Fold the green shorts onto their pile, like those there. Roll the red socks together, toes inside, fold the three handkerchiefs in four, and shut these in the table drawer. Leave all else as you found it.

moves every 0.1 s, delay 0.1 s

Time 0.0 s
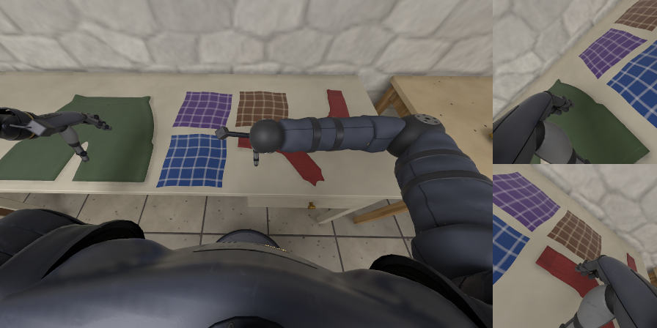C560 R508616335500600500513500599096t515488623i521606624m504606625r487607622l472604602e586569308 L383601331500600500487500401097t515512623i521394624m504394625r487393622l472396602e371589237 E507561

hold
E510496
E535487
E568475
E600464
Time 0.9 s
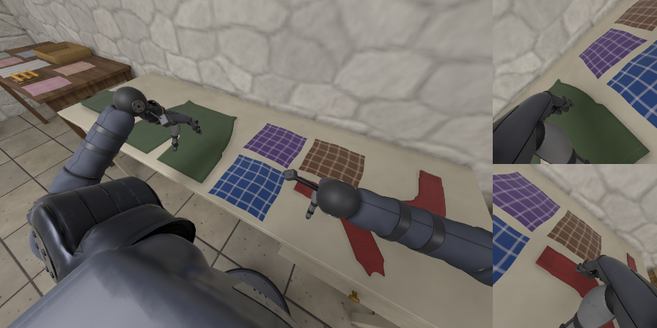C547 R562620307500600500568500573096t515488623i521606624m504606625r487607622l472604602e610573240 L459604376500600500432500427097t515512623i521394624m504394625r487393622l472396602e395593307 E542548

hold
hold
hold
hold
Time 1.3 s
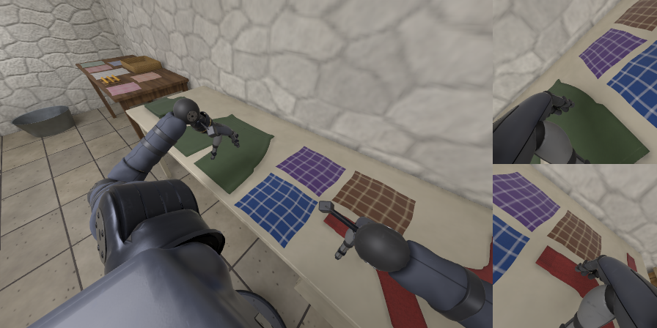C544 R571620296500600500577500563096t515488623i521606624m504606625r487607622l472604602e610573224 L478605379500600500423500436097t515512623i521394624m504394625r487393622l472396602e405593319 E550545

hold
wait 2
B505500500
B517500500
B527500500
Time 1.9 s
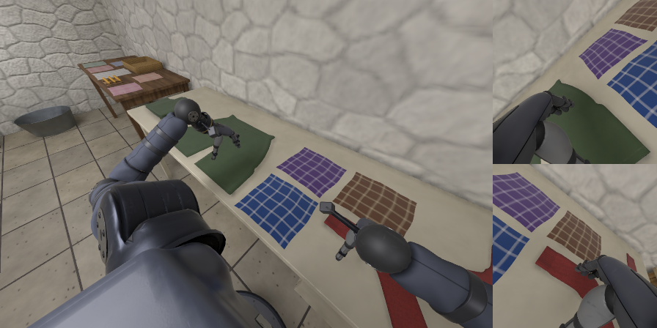C544 R572620297500600500577499563096t515488623i521606624m504606625r487607622l472604602e611574225 L479605380501600500423501437097t515512623i521394624m504394625r487393622l472396602e407594321 E550545

B528500500
B517500500
B505500502
B500500507
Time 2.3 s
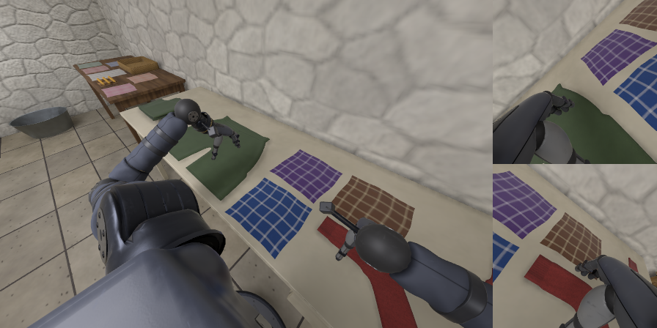C544 R571621296499600499577501563096t515488623i521606624m504606625r487607622l472604602e608573222 L478605379499600499423499437097t515512623i521394624m504394625r487393622l472396602e404593318 E550545

B501500514
B503500521
B504500527
R501501502 L501501502 B505500533
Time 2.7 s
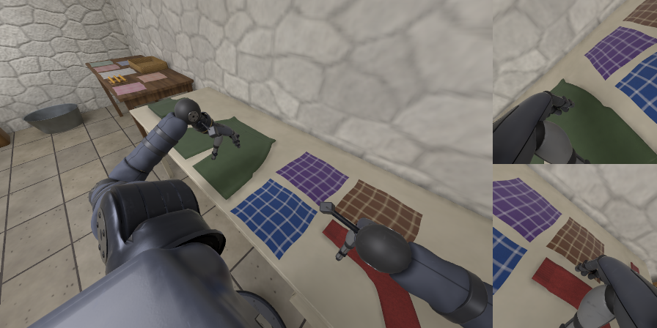C544 R571621296500600500577500563096t515488623i521606624m504606625r487607622l472604602e609573223 L478605379500600500423500437097t515512623i521394624m504394625r487393622l472396602e405593319 E550545

L497499499 B506500539
B506500545
B507500550
B508500555
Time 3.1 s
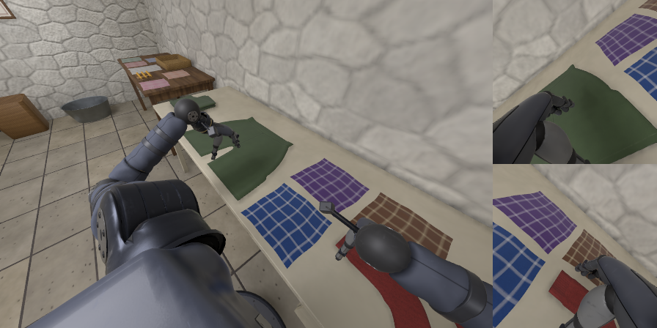C544 R571620297500600500577500563096t515488623i521606624m504606625r487607622l472604602e610573221 L478605379500600500423500437097t515512623i521394624m504394625r487393622l472396602e407594321 E550545

L500500500 B509501560
R499500500 B509501565
B510501568
B510501571
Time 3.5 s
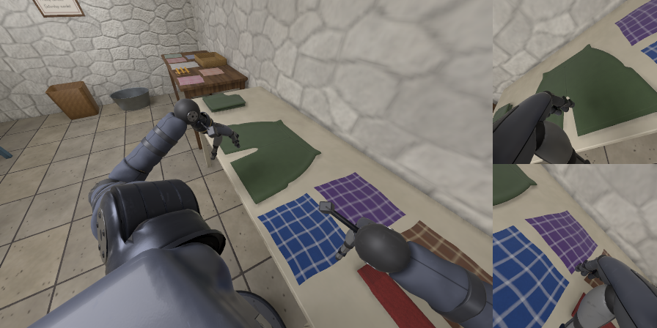C544 R571620297500600500577500563096t515488623i521606624m504606625r487607622l472604602e610573224 L478605379500600500423500437097t515512623i521394624m504394625r487393622l472396602e406594319 E550545

L500500500 B511501575
B511501578
B512501580
B512501582
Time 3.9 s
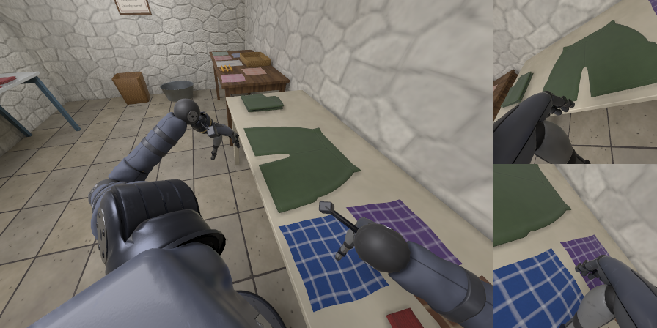C544 R571621297500600500577500563096t515488623i521606624m504606625r487607622l472604602e610573224 L478605379500600500423500437097t515512623i521394624m504394625r487393622l472396602e405594319 E550545

B512501583
R500500501 B512501584
B512501585
B512501585
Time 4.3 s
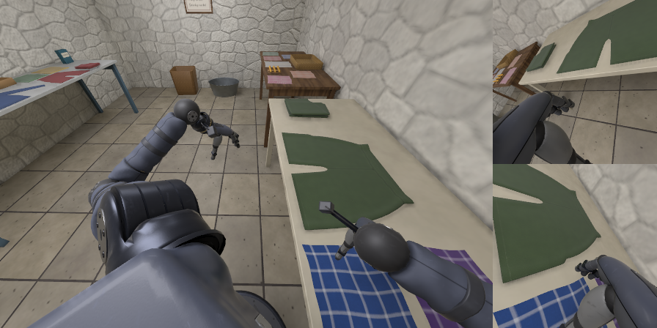C544 R571621297500600500577500563096t515488623i521606624m504606625r487607622l472604602e610573224 L478605379500600500423500437097t515512623i521394624m504394625r487393622l472396602e405594319 E550545

L499500500 B512501584
B512501582
B512501581
B511501579
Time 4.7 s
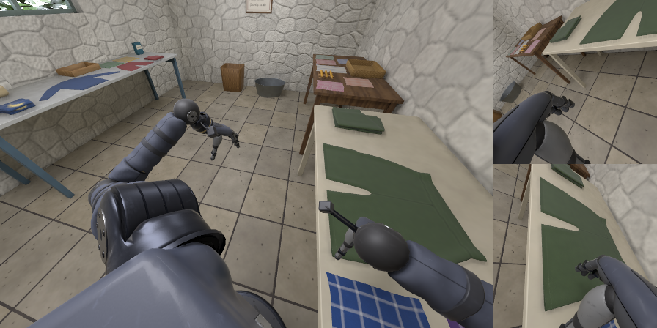C544 R571621297500600500577500563096t515488623i521606624m504606625r487607622l472604602e610573224 L477605379500600500423500437097t515512623i521394624m504394625r487393622l472396602e405594319 E550545

B511501576
B511501573
B510501570
R500500499 B509501566
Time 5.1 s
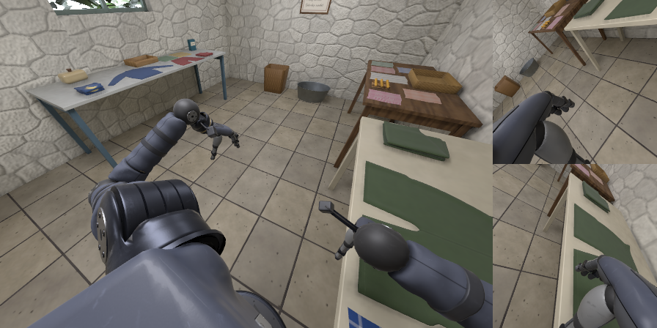C544 R571621297500600500577500563096t515488623i521606624m504606625r487607622l472604602e610573224 L477605379500600500423500437097t515512623i521394624m504394625r487393622l472396602e405594319 E550545

L501500499 B509501561
B508501556
B507501551
R501500499 B507501546
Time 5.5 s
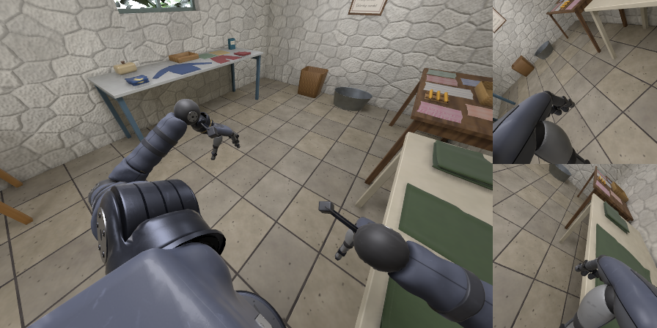C544 R571621297500600500577500563096t515488623i521606624m504606625r487607622l472604602e610574224 L478605379500600500423500437097t515512623i521394624m504394625r487393622l472396602e405594319 E550545

L500499500 B506501541
B505501535
B504501529
B503501523
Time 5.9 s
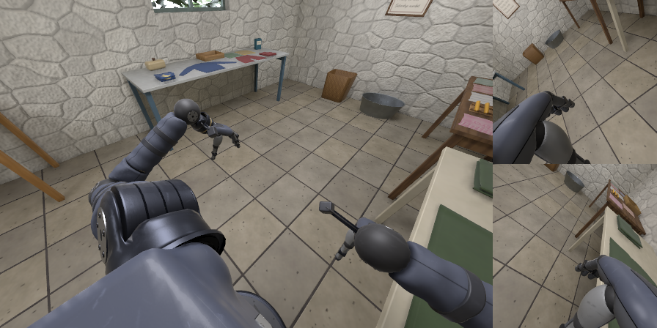C544 R571621297500600500577500563096t515488623i521606624m504606625r487607622l472604602e610574224 L478605379500600500423500437097t515512623i521394624m504394625r487393622l472396602e406594319 E550545

L501500499 B502501516
R501499499 L502500499 B501501510
hold
hold
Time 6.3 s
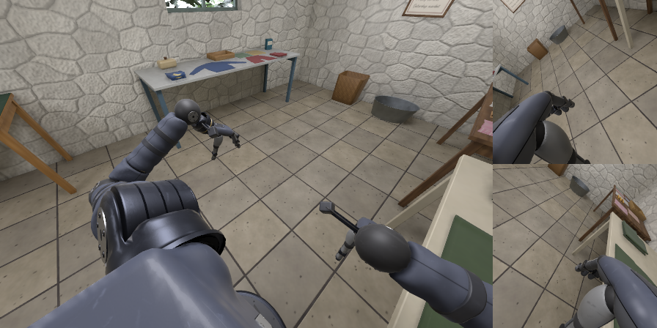C544 R571620296500600500577500563096t515488623i521606624m504606625r487607622l472604602e610573223 L478605379500600500423500437097t515512623i521394624m504394625r487393622l472396602e406594319 E550545

B500500500
E492501
E472501
E444502
E412503
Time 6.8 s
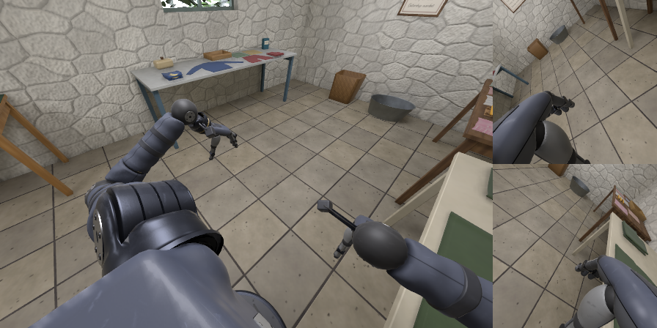C544 R567620301500600500573500568096t515488623i521606624m504606625r487607622l472604602e610573231 L469605378500600500427500432097t515512623i521394624m504394625r487393622l472396602e400593313 E546545

E384504
E362505
E347506
E342506
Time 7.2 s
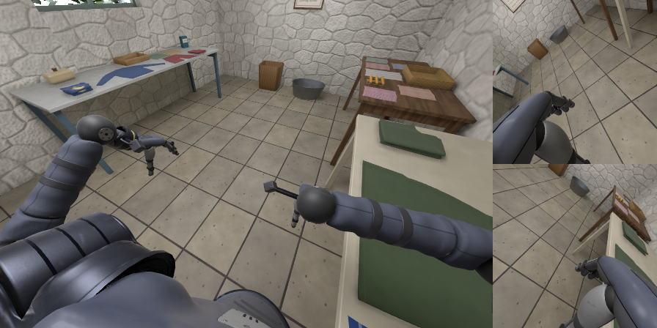C545 R526620327500600500532500595096t515488623i521606624m504606625r487607622l472604602e598573286 L403605347500600500469500405097t515512623i521394624m504394625r487393622l472396602e374593257 E518546

E346506
E359505
E380504
E408503
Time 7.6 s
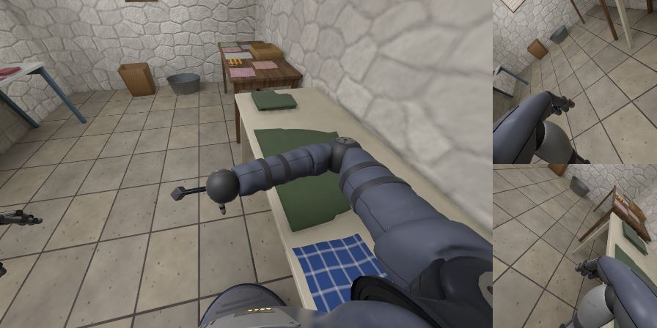C546 R463620326500600500467500594096t515488623i521606624m504606625r487607622l472604602e545573337 L353604266500600500533500406097t515512623i521394624m504394625r487393622l472396602e384593178 E480548

E442502
hold
hold
hold
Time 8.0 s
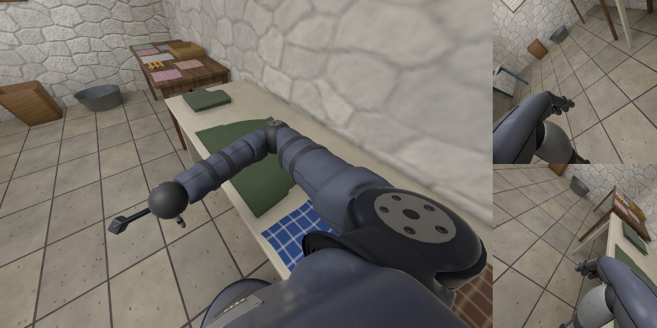C547 R441619314500600500444500583096t515488623i521606624m504606625r487607622l472604602e517573346 L350604229500600500556500417097t515512623i521394624m504394625r487393622l472396602e402593151 E465548

hold
hold
hold
R515500511m500499500r500499500 L509504515r500501500
R529499523t500501500m500499500l500499500 L518508531500501500500t500499500l500501500
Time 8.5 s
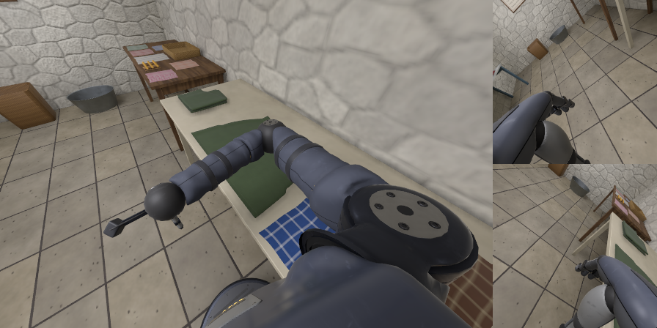C547 R443619316500600500444500583096t515488623i521606624m504606625r487606622l472604602e520572347 L351605230500600500557500418097t515512623i521394624m504394625r487393622l472396602e403592151 E465548

R535499528500501500500t500505502i500497501m500499500 L523508538500502500500t500495502i500503501m500502500
R536500528t500501501i500498501m500499500r500499500l500499500e546492508 L523507538501502499500t500499500i500502500r500501500l500501500
R535500526m500499500l500498501e549490506 L522508536i500501500l500502501
R533499525t500499500m500498500r500499500l500498502e550491503 L522509535501501499500m500501500r500501500
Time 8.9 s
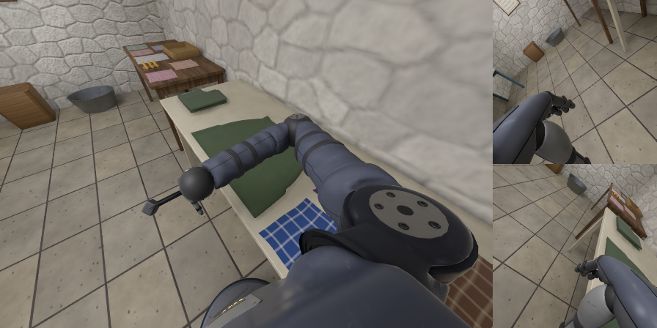C547 R458619327500600500444500583096t515491624i521603625m504605625r488605622l472602603e540570350 L361609246501600500555500416097t515510623i521397625m504396625r488395622l472397603e395589154 E465548

R533499526500501500500r500499500e549491499 L524508534501502500500
R535499527t500501501i500501500r500499500e551489496 L525507534501502500500t500499501i500501501m500501500r500501500l501501501
R535500527i500501500m500499500r500499500l500501500 L527507534
R534500526500501500500i500502499m500501500r500499500 L527508533501501499500t500498501m500501500r500501500l500501501e478491524
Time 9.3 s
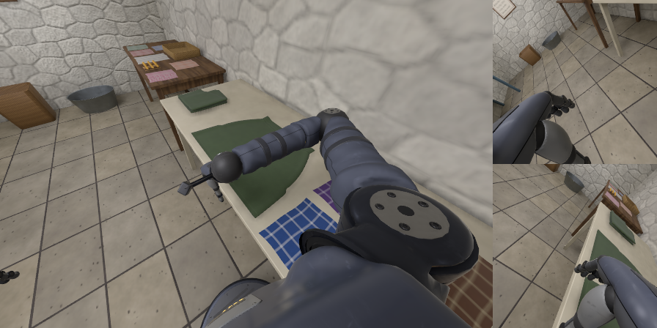C547 R473619338500600500445500583096t515490624i521603625m504603625r488604622l472601604e562565348 L372612261501600501553500415097t515510624i521397625m504396625r488396622l473399604e385581161 E465548

R534499525i500499500m500499500r500499500 L528508530501502499500m500501500r500501500l499499500e486510530
R534500525t500501500i500499500m500498500r500499500l500501500 L530508529i500501500r500502500
R535500526t500505501m500498500r500499500 L533507528501502499500m500501500r500501500
R535500526500501500500t500502500m500498500r500498500l500499500 L534506527501502499500t500499500i500501500r500502500l500501500
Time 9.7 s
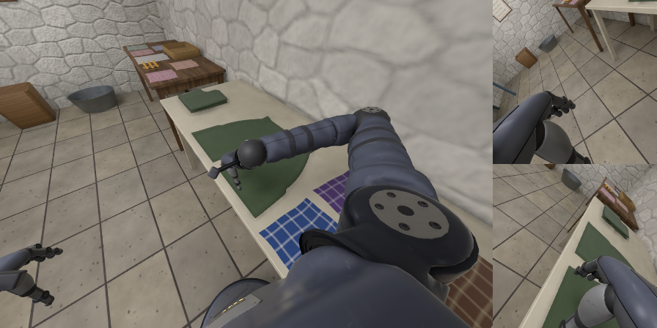C547 R488619349500600500445500584092t515492624i521598627m504602625r488602622l472601604e582561341 L385616274502600502551500414096t515508624i521398625m504397625r488398622l472399604e381590176 E465548

R535500525t500504501i500504499r500499500 L535506526500503499500t500495501i500503501m500502500r500501500
R535500525t500509502i500501500m500497500r500499500 L535506524500503499500t500498500i500502500m500503500r500502500
R535500525t500499500i500503499m500499500r500499500 L535506524501503499500t500495501i500504500m500502500
R535500525500501500500t500504501i500499500m500498500r500498500l500499501 L536505523501503498500t500500499i500501499m500502500r500502500l499498499
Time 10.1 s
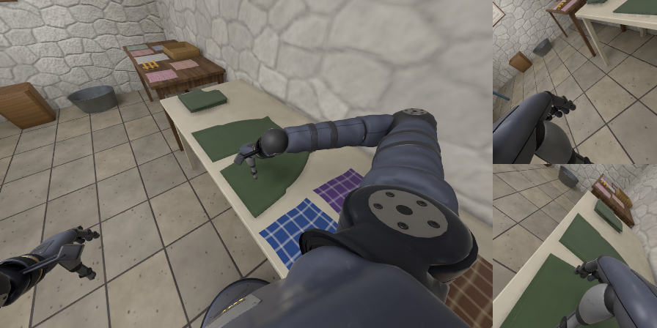C547 R503619360500600500446500584085t515499626i521599626m504599625r488601622l472600604e596557330 L400618285504600502547500412089t515504625i521402626m504400625r488400622l473403606e384602192 E465548

R535500525t500496499i500502499m500499500 L536505523501503499500t500496500i500501500m500502500
R535500525500501500500t500498499i500502499m500498500r500498500l500501500 L536505523500503499500t500501499m500502500r500502500l500498499
R536500524m500499500l500499501 L536505523500504499500l500498499
R536501524500501500500t500501499m500498500r500497500l500498501 L536504523501504499500t499500500r500502500l500499500
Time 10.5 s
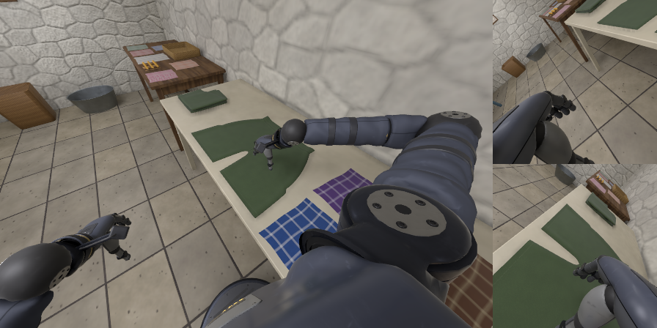C547 R519619371500600500447500585086t515496625i521595627m504598625r488599622l472600605e605553321 L416620295506600502543500410087t515503624i521403626m504402625r488402622l473404606e390611209 E465548

R535501524r500498500l500497501 L536504523501503498500t499500500i500501500m500501500
R535502524500501500500t500502500m500497500r500497500l500498501 L536504522501503498500t500499500i500502500m500502500r500502500
R535503525t500504500i500506498m500498500l500498501 L536504522501503499500t500495501i500501500
R535504524500502500500t500514501i500501500m500496500r500498500 L536505522501503499500t500498500i500502500m500503500r500502500l500501500
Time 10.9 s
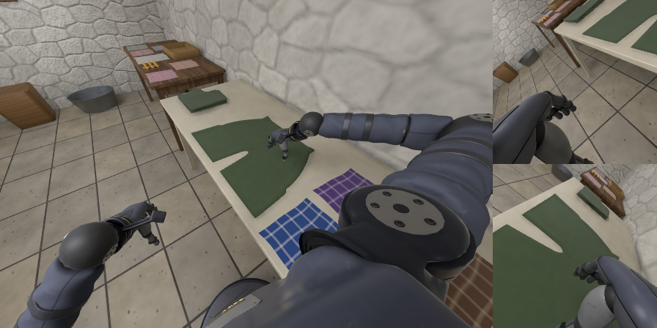C547 R534620381500600500448500586082t515499624i521595627m504595625r488595622l472597606e610550315 L432622305508600503538500408083t515502625i521404626m504404625r488404621l473403606e399616223 E465548

R536505524t500501500i500501498m500498500r500498500l500498501 L536504522501503499500t500494500i500502500m500502500l500501501
R535505524t500502500i500503499e503501496 L537504522500503499500t500500499m500502500r500502500l499500500
R535505524501501499500t500511499i500499500m500495500r500498500l500498501e502503497 L537505521500503499500t500495500i500502500m500503500l500501501e520502527
R535506524t500500499i500499499m500497500r500497500l501497501 L538505519501503499500t500501500m500502500r500502500l500502501e515497525
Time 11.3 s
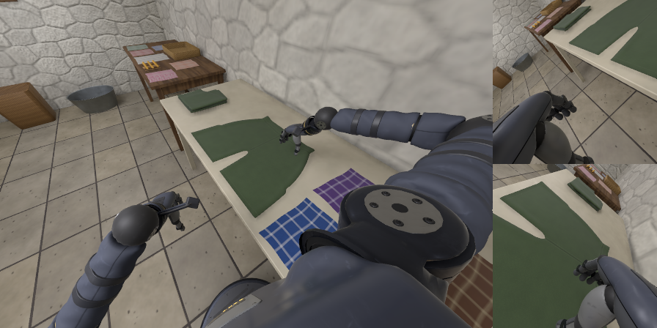C547 R550622392500600500450500587073t515507625i521597626m504592625r488593622l472595607e611550312 L449624314509600503534500406077t515498624i521407626m504406625r488406621l472404606e408618236 E465548

R535507524500501500500t500498500i500496500m500499500 L539504516501503498500e517497523
R534509523t500494500i501495499m500499500r500497500l500498501 L540504514501503498500t500501500i500501500m500501500r500502500l500502501e522501522
R533511523500501500500i501495499m500499500 L541504512501503499500e525502520
R533514523t500499500i500497499 L541504510500502499500t500499500i500502500m500502500r500502500
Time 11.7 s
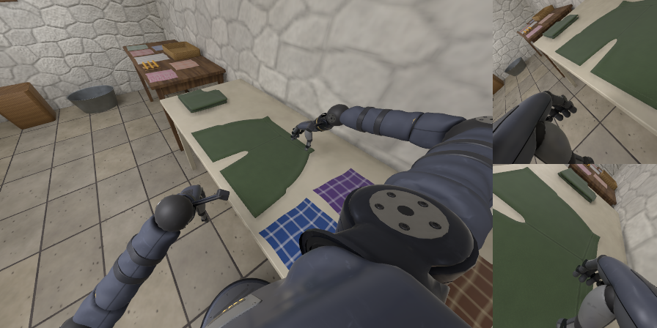C547 R565626402500600499451500587070t515505625i521590626m504590625r488590621l472592608e610551314 L466626320511599504530500405075t515498624i521408626m504408625r488408621l472406608e417617246 E465548

R531518522 L541504509500502499500t500496500l500501500
R527522518 L542505508501503499500t500499500i500502500m500502500l500501501e515491521
R516515510 L542506508501503499500t500495500i500502500m500502500e504481528
R505505504 L540506508500502499500t500501500i500501500m500501500r500501500l500501501e503476531
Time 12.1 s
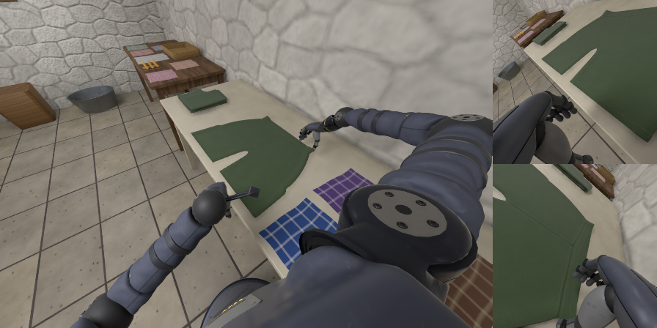C547 R576634409500600499451500587070t515505625i521589625m504589625r488590622l472591608e606553319 L485628324512599504526500404070t515495625i521410626m504410625r488409621l472408608e425614255 E465548

L540508508500502499500t500501500e507474531
R500499499 L540509509e511473531
L540512509500501499500e516475528
L536514508e522486519
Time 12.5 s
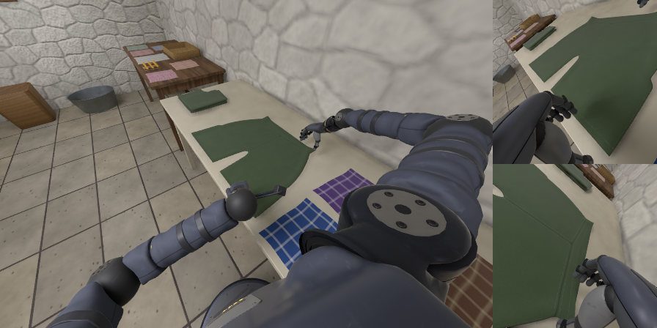C547 R576634410500600500451500587070t515505625i521590625m504589625r488590622l472591608e606553320 L503633328513599503524500403071t515496625i521411626m504411625r488410621l472409608e430602269 E465548

L522509505e516496508
hold
hold
hold
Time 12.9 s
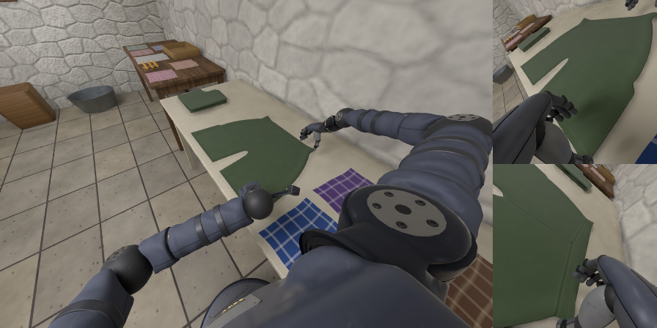C547 R576634410500600500451500587070t515505625i521590625m504589625r488590622l472591608e606553319 L508635329513599503524500403071t515496625i521411626m504411625r488410621l472408608e434601271 E465548

hold
hold
R502510502502500501500 L503509501502500501500
R503520504503500502500 L505518503504500501500
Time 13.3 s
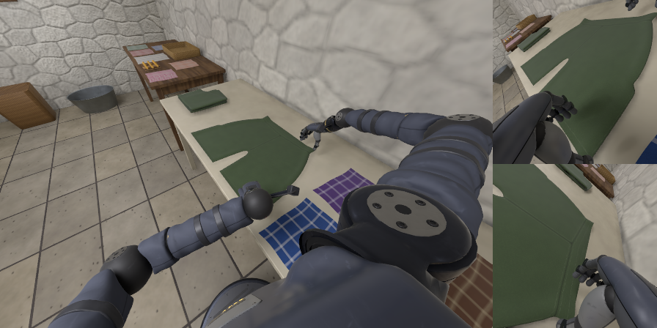C547 R577635410499600501451499587070t515505625i521590625m504589625r488590622l472591608e606553320 L509636329513599504524501403071t515496625i521411626m504411625r488410621l472408608e435602270 E465548

R504522505503501501500 L504519503504500501500
R503518504503501501500 L503516503
R501513502 L502513501501500500500
R501510500 L500509500501500500500
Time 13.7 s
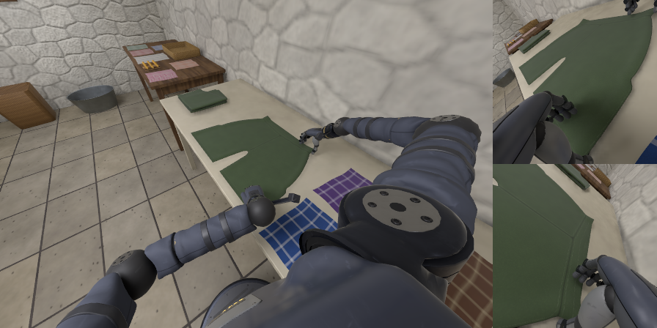C547 R578643412498600504452495588070t515505625i521590625m504589625r488590622l472591608e604555322 L510643331512599508524505403071t515496625i521411626m504411625r488410621l472408608e436604269 E465548

R500507499 L499506500
R499505499 L499504500
R499502500 L500502499
L500502499
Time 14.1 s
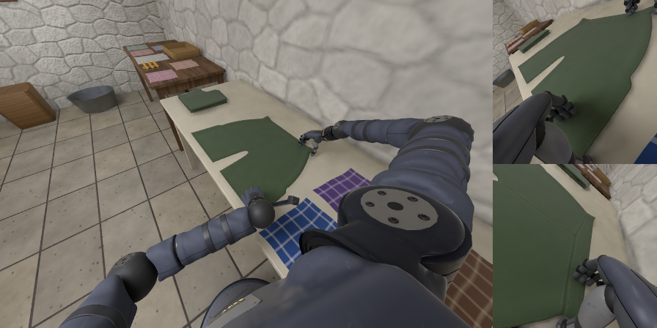C547 R578645412498600505452495588070t515504624i521589625m504589625r488590622l472591608e603556324 L510645331512599508524505403070t515495625i521411626m504411625r488410621l472408608e437605268 E465548

hold
L500502500
Rt500503500i500497500m500497500r500497500l500498501 Lt500498500i500503500m500503500r500503500l500502501
R499502501t500507500i500495500m500498500r500494500l500494501 L500502501t500493500m500502500r500506500l500505501
R498502502t501516500i500491501m500496500r500494500 L499502502t501483499i500507500m500505500
R498502502t501528497i500486499m500493499r500495500l500496500 L499502503t502472497i500512499m500508499r500504500l500504500
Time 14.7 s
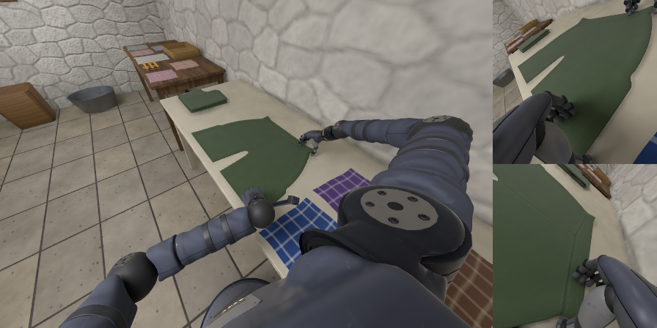C547 R578645413498600504452495588066t515506624i521586625m504587625r488585622l472587610e602557324 L510645331512599508524505403066t515493624i521414626m504412625r488414621l472413609e437605269 E465548

R498502503t502530496i500485499m500490499r500496500l500496500 L499502504t502470495i500515499m500511499r500505500l500504500
R498502503t502530492i500482497m500486498r500492500l500492500 L499501504t502473492i500517497m500514498r500509500l500508500e498494504
R499500502t501517495m500489499r500491500 L499500503t501485495i500512498m500513499r499510500l500507500e497492506
R499500501t500502499i500495499m500495500r500494500l500495500 L499500502t499500500i500503499m500507499r499505500l500505500e498495504
